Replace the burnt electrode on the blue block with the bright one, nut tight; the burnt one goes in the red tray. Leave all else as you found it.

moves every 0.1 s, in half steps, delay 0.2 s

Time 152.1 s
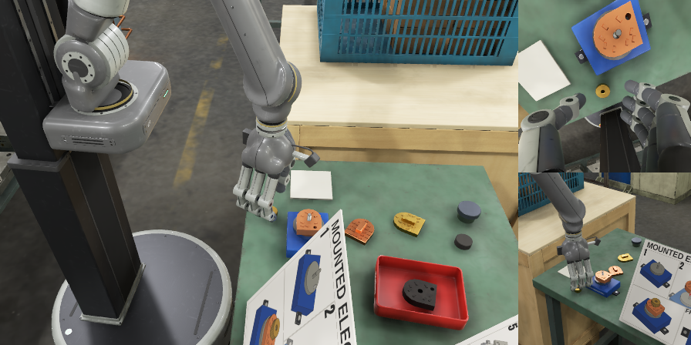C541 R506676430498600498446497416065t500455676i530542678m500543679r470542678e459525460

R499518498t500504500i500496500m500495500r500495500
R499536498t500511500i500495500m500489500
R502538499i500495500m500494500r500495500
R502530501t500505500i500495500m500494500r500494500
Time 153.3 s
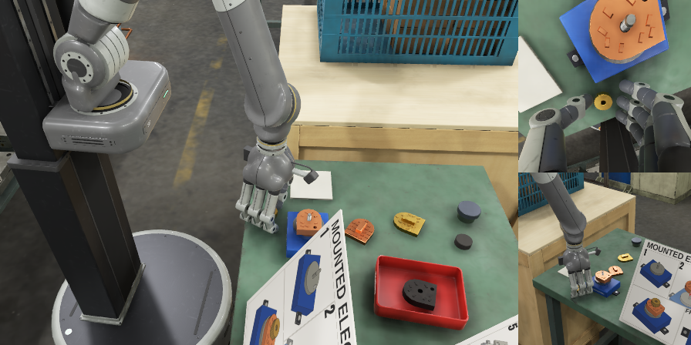C541 R506686430498600498445497416042t500467676i530533678m500532678r470532678e468530457

Rt500502500i500499500m500498500r500499500
Rt500505499i500497499m500498499r500498499
Rt500508498i500496499m500496499r500496499
Rt500511497i500493499m500493498r500493499
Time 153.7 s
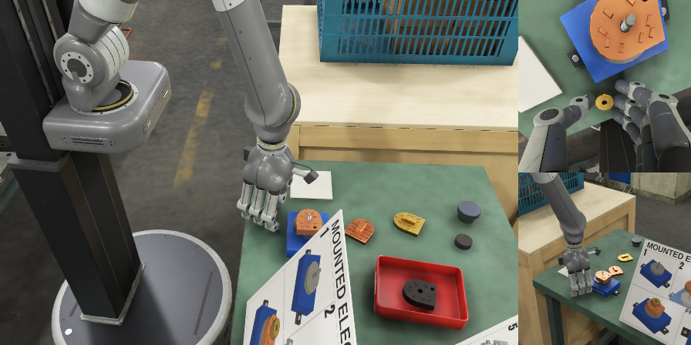C541 R506686430498600498445497416031t500472676i530528678m500526678r470527678e468530457

Ri500495499
Ri500497499m500493498
R500496500i500498500m500491498r500498500
R500484500496500501500e489492507
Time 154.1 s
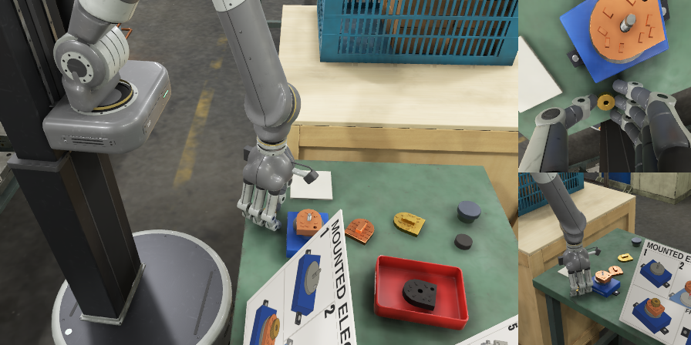C541 R506686430498600498445497416026t500477675i530522677m500526678r470521677e468530457

R500470500495498504500e481484520
R501458502495492504500i500499500e476482527
R501454502495478505500e471480522
R500460500499446504500
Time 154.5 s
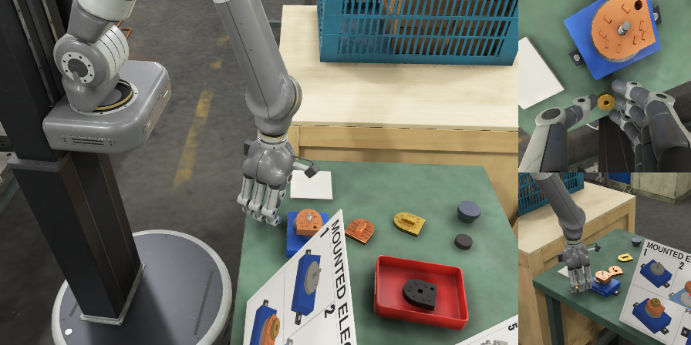C541 R506680430497600495448494415026t500477675i530520677m500526679r470520677e464527461

R502466499503416503500
R501470498505406503500
R500472500507406502500
R500472500507408502500m500490497r500499499
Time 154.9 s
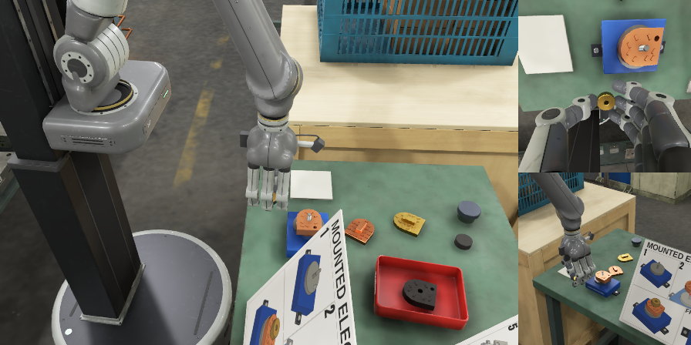C541 R507672430498600494501494400026t500477675i530520677m500526679r470520677e456523459

R502472499506412500500
R503474497506414500500
R505474496506414500500
R509474494506412498500
